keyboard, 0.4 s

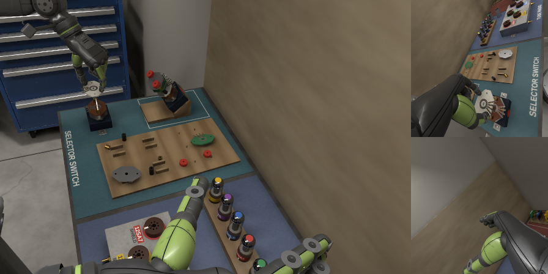R 64 247 162, 56 14 82, 83 -6 -55, 96, tips 15 -12 123, 21 106 124, 4 106 125, -13 107 122, -28 104 102. L -266 548 758, -2 100 0, -93 -2 38, 26, tips 14 -19 125, 16 -75 126, 7 -45 63, -10 -42 56, -22 -42 51. Base. Camera 684, 6 69 72, 100 -9 0

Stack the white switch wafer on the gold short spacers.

L> f2 x15
